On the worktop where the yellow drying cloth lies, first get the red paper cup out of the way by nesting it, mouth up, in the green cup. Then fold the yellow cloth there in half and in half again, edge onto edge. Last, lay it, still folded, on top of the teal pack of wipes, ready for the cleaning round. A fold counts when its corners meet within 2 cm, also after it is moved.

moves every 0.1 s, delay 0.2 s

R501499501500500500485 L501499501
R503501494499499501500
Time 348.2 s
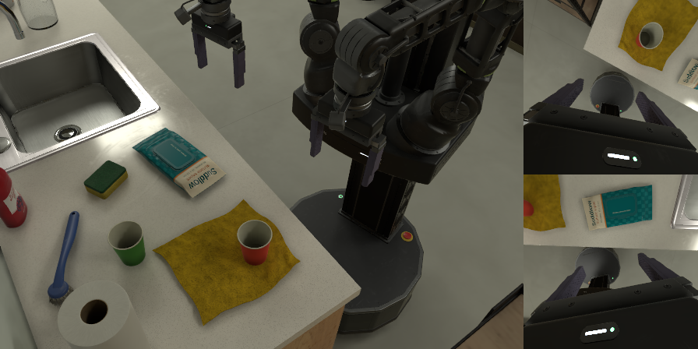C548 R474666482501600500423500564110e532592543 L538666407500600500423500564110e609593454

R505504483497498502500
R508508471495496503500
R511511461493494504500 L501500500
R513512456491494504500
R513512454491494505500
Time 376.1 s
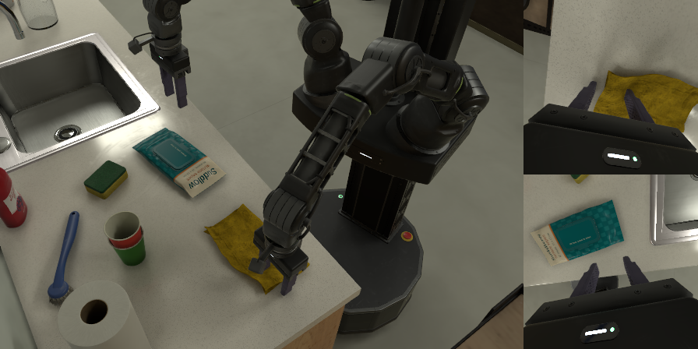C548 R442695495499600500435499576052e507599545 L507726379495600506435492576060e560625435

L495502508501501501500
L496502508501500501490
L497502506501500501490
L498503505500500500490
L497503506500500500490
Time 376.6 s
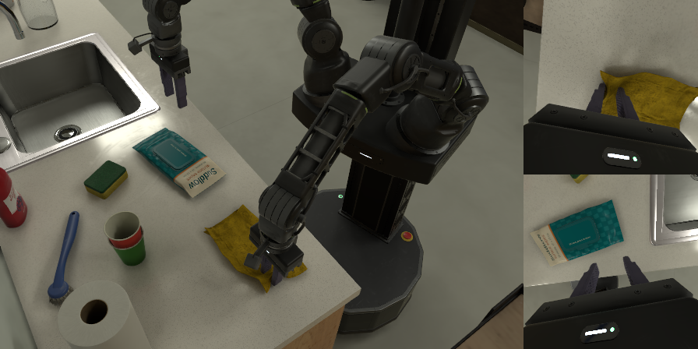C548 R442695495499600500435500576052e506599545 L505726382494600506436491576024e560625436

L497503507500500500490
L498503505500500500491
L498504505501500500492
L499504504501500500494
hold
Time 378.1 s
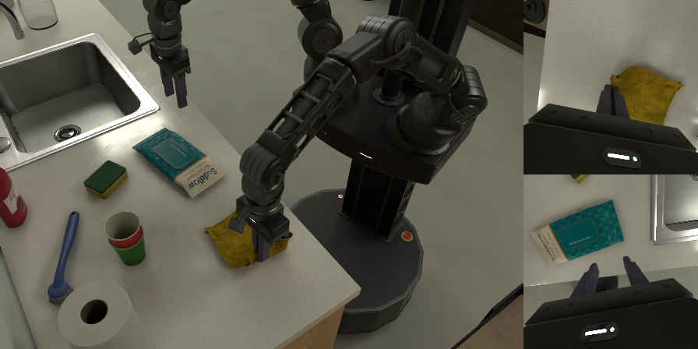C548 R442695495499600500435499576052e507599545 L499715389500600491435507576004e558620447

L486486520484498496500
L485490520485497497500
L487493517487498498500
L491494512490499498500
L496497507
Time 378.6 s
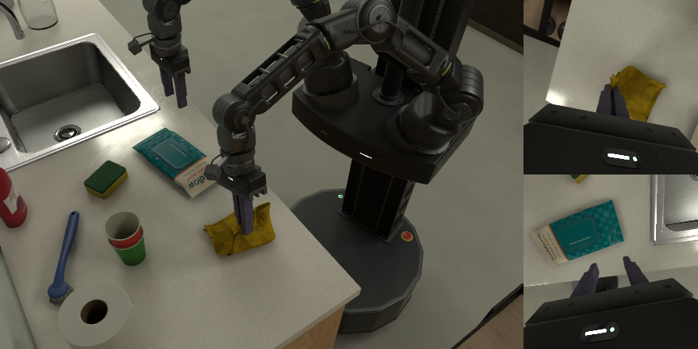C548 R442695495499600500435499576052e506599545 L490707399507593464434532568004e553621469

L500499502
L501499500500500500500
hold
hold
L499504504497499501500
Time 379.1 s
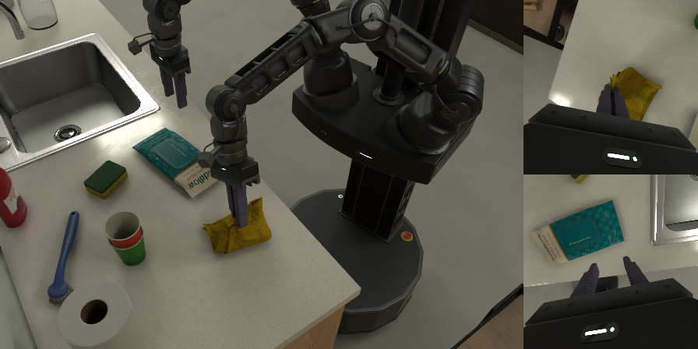C548 R442695495499600500435499576052e506599544 L488706402509590458434537565004e551624475

L495508508493497501500
L491512512490496501500
L490515513489496502500
L490516513489497502500
L491516513491497501500
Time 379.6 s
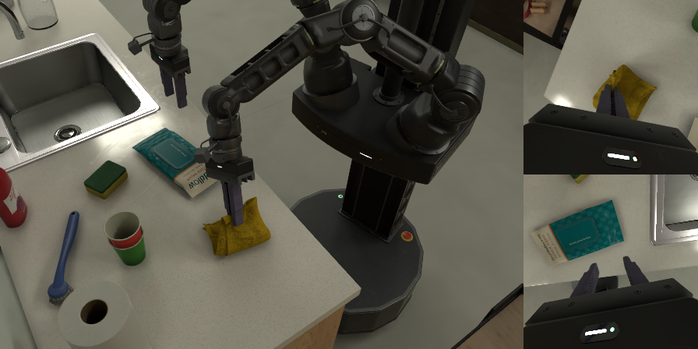C548 R442695495499600500435499576052e506599545 L484710406510585449430543558004e549629480

L492516512493497501500
L493516510495498501500
L495513508496499501500
L497509506497499501500
L499504504
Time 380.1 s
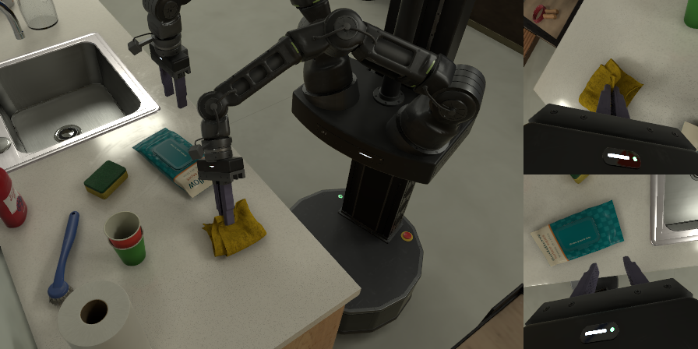C548 R442695495499600500435499576052e506599544 L479720412512577438427549548004e544641489

L501501501
hold
hold
hold
hold
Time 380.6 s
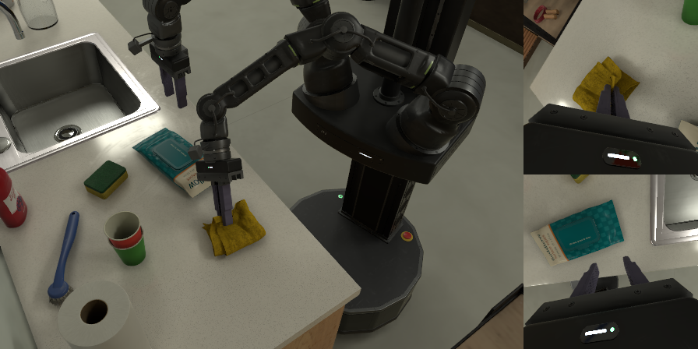C548 R442695495499600500435499576052e506599545 L478722413511576437426549546004e544644490

L503498499499500500539
L506496497
L508494496
L508494495
L506496497
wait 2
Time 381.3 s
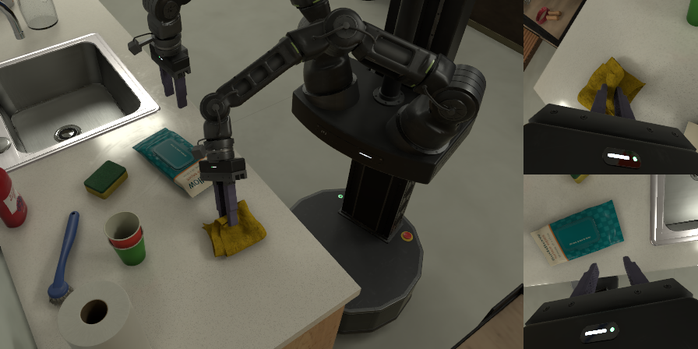C548 R442695495499600500435499576052e506599544 L480720411511576436427550546021e545642491

hold
hold
hold
L497498503504501501500
L491497506509503502497
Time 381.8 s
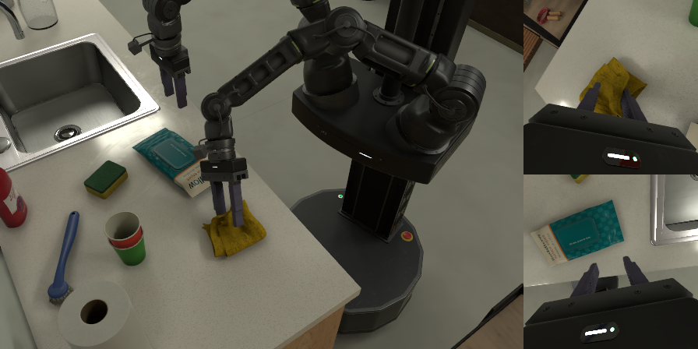C548 R442695495499600500435499576052e506599544 L481720411512576436427550546043e545641491

L488498507513504502500
L486499509516505503492
L484500511517506503500
L483500513517506504500
L482501514517506504500e498498474
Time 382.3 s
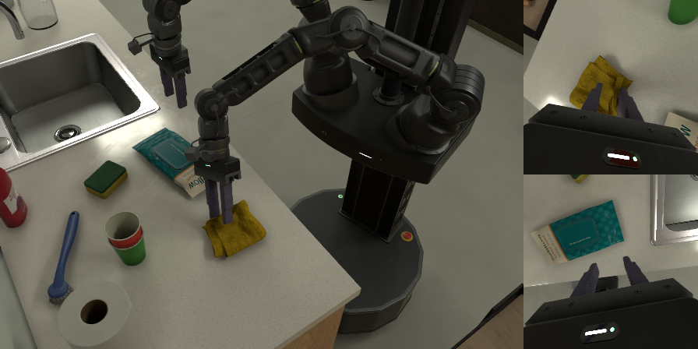C548 R442695495499600500435499576052e506599544 L474719415504588453428536560035e545636483

L482501514516505503500
L485501512513504502500
L489500510509503502500
L495499506505502502500
L499499502
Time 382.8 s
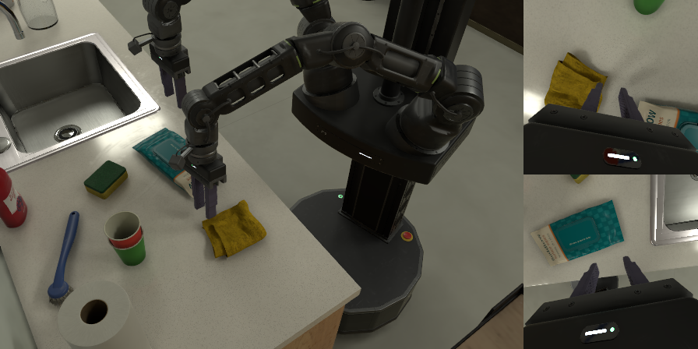C548 R442695495499600500435499576052e507599545 L465720422496598479433514573035e544635469

hold
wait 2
L502499500
L503495499
R502499499 L504487498499500502500
R503499496499499500478 L509480496500500503500
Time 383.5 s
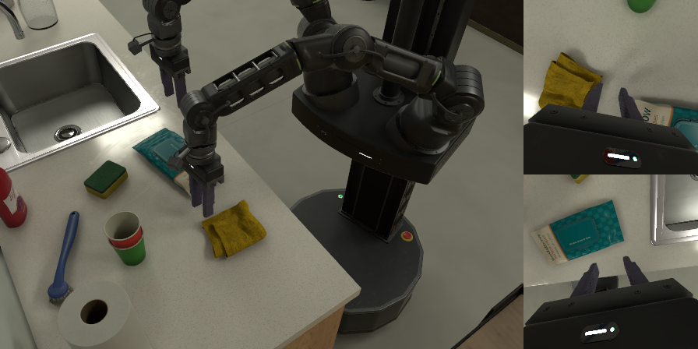C548 R442695495499600500435499576052e507599545 L464720423495598482434511574035e544636467

R504500492498497500500 L517476493501500503500
R505501485498495500500 L527476488502500502500
R507501479497493499500 L536478485504501501500
R508501474497492499500 L541480482506501500500
R509502472496491498500 L544480482506501499500
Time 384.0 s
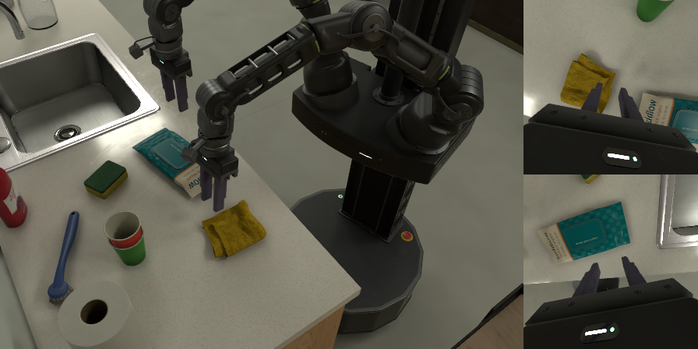C548 R443696490499600497431502573043e506599544 L472709419490598483434506575035e551624468

R510503471496490498500 L544482482505501499500e525476489
R510504469495490498500 L544483483505500499500e524480490
R511506464495489498500 L542486484505500499500e523483489
R513508459495487498500 L540490484503500499500
R513510454494487498500e475515488 L538493484502500499500
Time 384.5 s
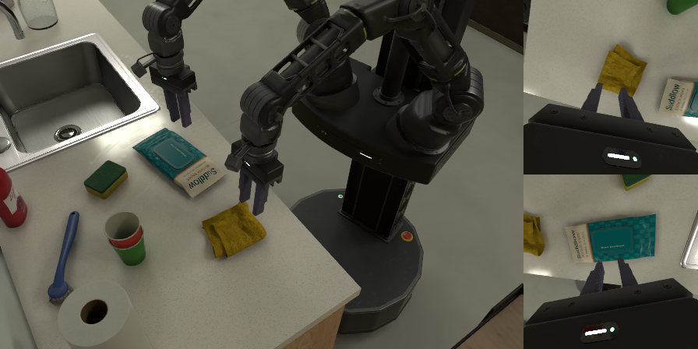C548 R448698474505599490420510559030e500602541 L496699409490599494435498576035e566608462

R514511452493487497500 L537494485
R514511452493486497500 L537495485502500500500
R514511451493486498500 L537495486502501500500
R515511450493487498500 L537495485
R515511451494487497500 L537495485502500500500
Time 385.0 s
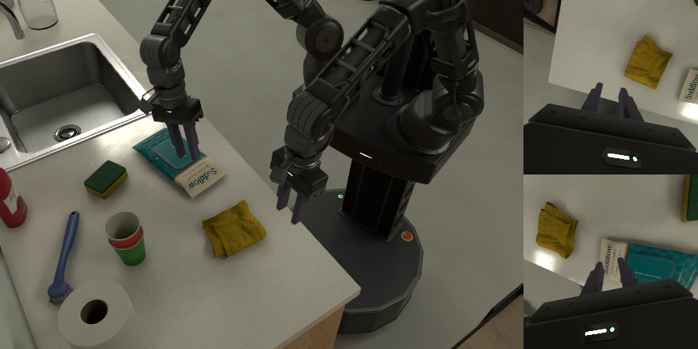C548 R455705448514597482408520534030e487611533 L516696401490599498435495576035e580600457

R514510453494486497500 L536495486
R513510454493487498500 L535495486501500500500
R512509459494489498500 L531495488501500500500e516497495
R510507468495491498500 L525496490
R507505479496494499500 L517497495501500499500
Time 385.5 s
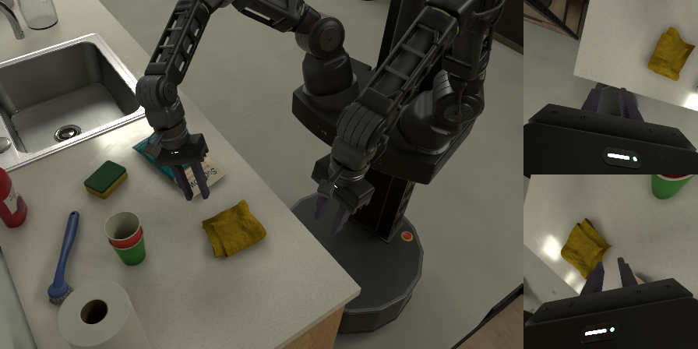C548 R463711422525594476404528507030e477624517 L535694393489599500436493576035e594596452

L508498499
L502499500
hold
hold
R500499500
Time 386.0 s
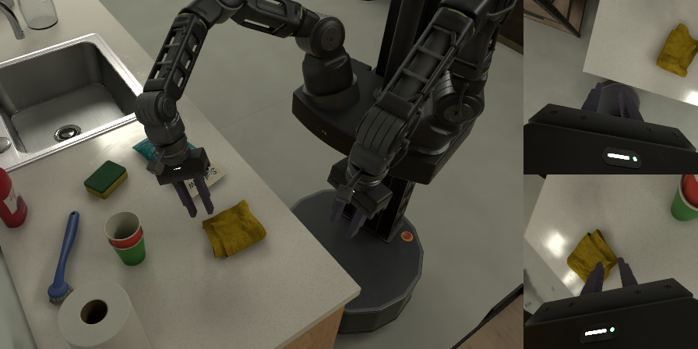C548 R466713414529592474404529499030e475631510 L541693391490599502436492576035e598595451

R501499500501500500490
R503502500504500501500
R506506500508501502500
R509508499512501502500
R510510500515501502500
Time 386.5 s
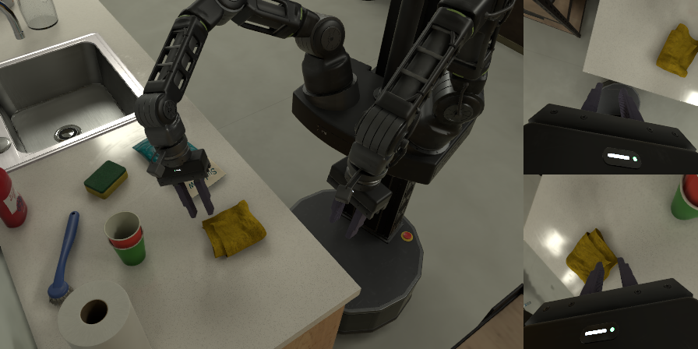C548 R466713414528593477404529500030e475631508 L541693391490599502436492576035e598595451

R509510500512501502500
R507510500508501502500
R504510500504501501500
R502511501502500500500
R501509501
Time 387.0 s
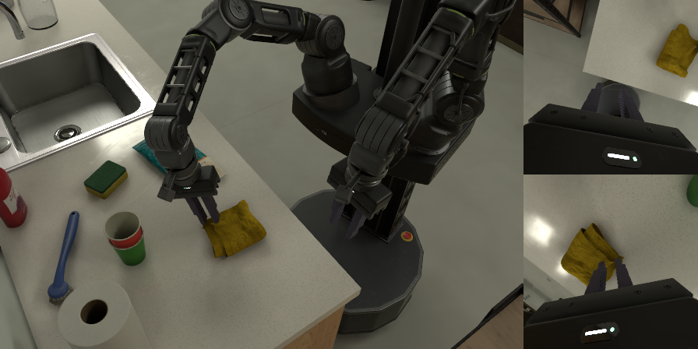C548 R470719414524597497403524508020e479635496 L541693391490599502436492576035e598595451

R502507500
hold
R501500501
hold
hold
